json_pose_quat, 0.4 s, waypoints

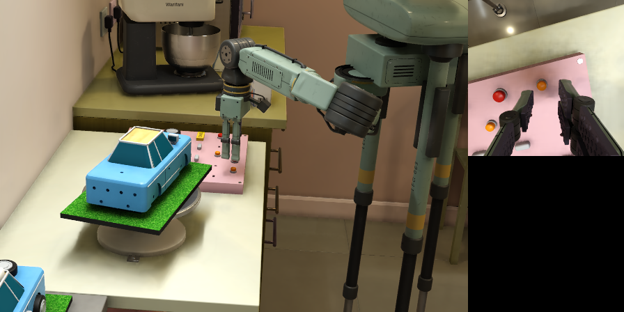R 538 -29 940, 0 0 -100, 57 82 1, 28. Base. Camera 1087 1668 1662, -29 -88 -38, -96 29 5
{"arm": {"position": [0.538, -0.029, 0.940], "rotation": [0.002, 0.300, 0.954, 0.002], "gripper": 0.028}, "base": [0.000, 0.000, 0.000]}

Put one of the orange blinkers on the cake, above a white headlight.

{"arm": {"position": [0.534, -0.033, 0.902], "rotation": [0.001, 0.300, 0.954, -0.002]}}
